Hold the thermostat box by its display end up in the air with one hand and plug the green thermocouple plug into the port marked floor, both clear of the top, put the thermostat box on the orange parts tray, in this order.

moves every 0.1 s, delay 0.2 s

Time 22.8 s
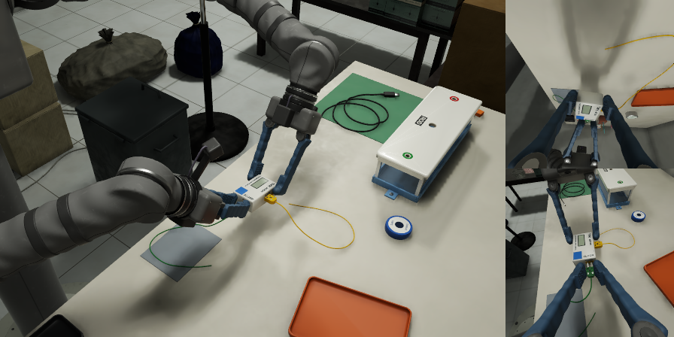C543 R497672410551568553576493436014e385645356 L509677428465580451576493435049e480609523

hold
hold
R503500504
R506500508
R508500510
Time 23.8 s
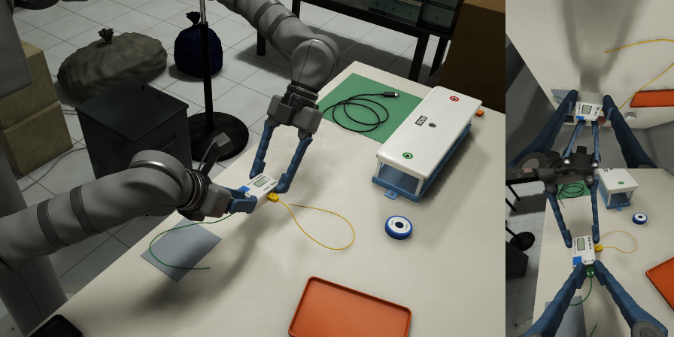C543 R501673413551569552576493436014e388643359 L511677429467580451577493436049e480609524

R500499503
R496498499
R494499496
R494499495
hold
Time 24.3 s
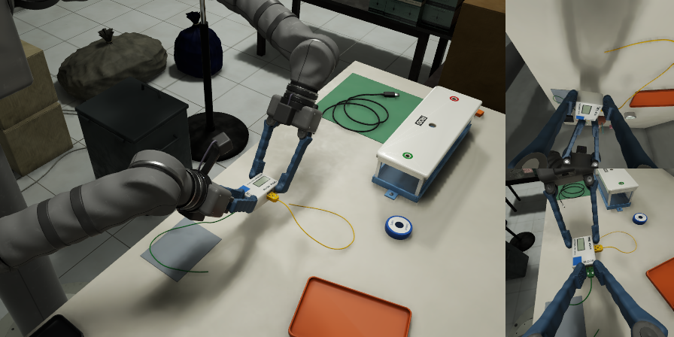C543 R499672413551568552576493435014e387644358 L510677428466580450577493436049e480609524

hold
R499500498
hold
hold
R500500499500500500521
hold
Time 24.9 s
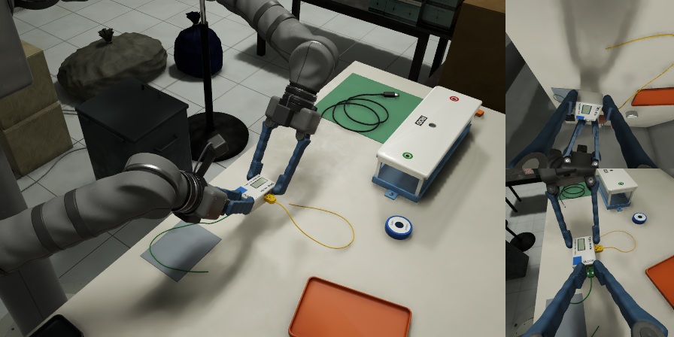C543 R499672412551568553576493436014e386644357 L509677428465579450576493436049e480609524

hold
hold
hold
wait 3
R494493494e496501495 L501500498
R488485487e492500486 L503500494500498500500
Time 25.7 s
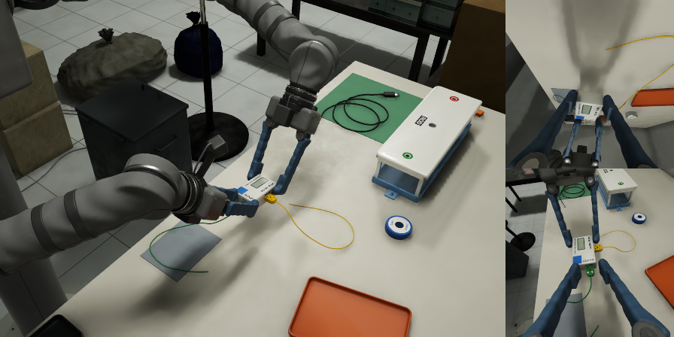C543 R499672412551568553576493436036e386644357 L509677428465580450576493436049e480609524

R480475477e487497476 L509500483501494500500
R477470473e485494471 L516500472502489500500
R478472475e486493473 L523501460503485501500
R482478480e489493479 L527502452503482501500e512503462
R488485487e493495486 L529504447503480501500
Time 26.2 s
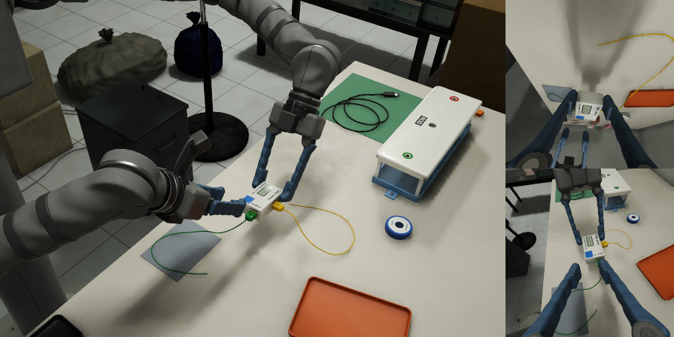C543 R490661402552568552576492435036e380643348 L515677417471581448584496447049e482611517

R492490491e496496491 L530505446504479500500
R495494495e498497495 L530507446504478500500
R497497497e499498497 L531507446504478500500
R499498499e500499499 L531511447503479500500
L530514448503480499500
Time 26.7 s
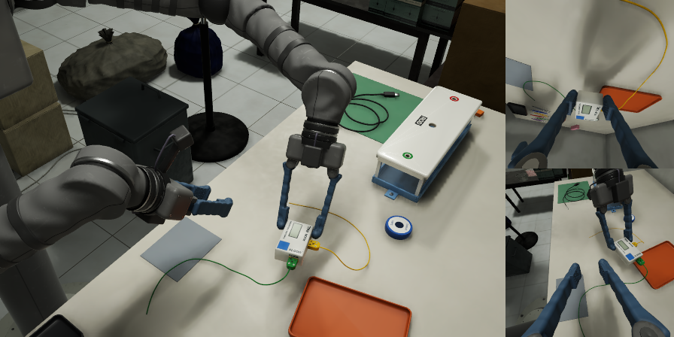C543 R487658399551568553576493436036e378641343 L528680393487584447597500475049e486612496

L528519451503480499500
L526522455504482499500
L520524466503486499500
L514523476502490499500
R499500500 L508520488501494499500
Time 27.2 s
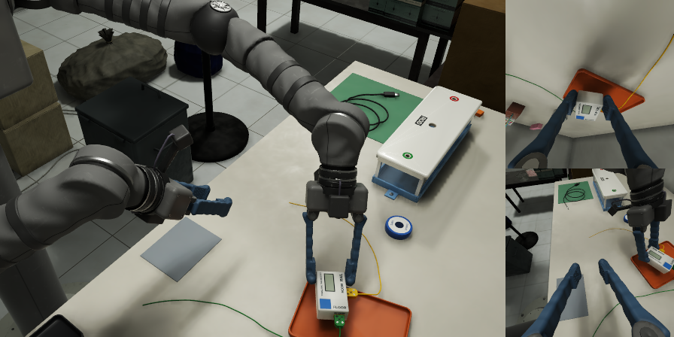C543 R487657399551568553576493436036e378641343 L539687375499586449600501499049e484616468

L504516494
L502509498
hold
hold
hold
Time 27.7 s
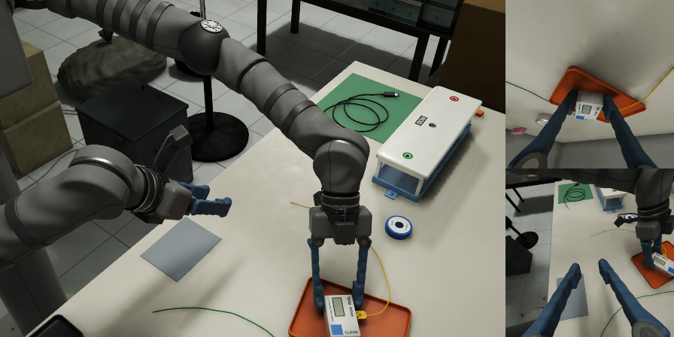C543 R487657399551568553576493436036e378641343 L541693371502587450600500505049e481618461

L500501500500500500518
hold
hold
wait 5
L500492504
L500482508
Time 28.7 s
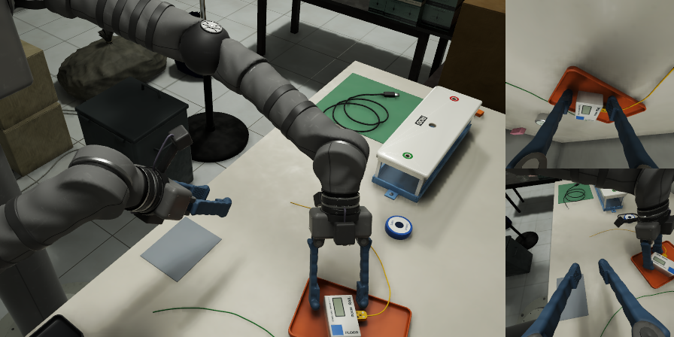C543 R487657399551568553576493436036e378641343 L541694371502587450600500505067e481618461

L500468513
L499458515
L499453517
L499454517
L499463515500500501500
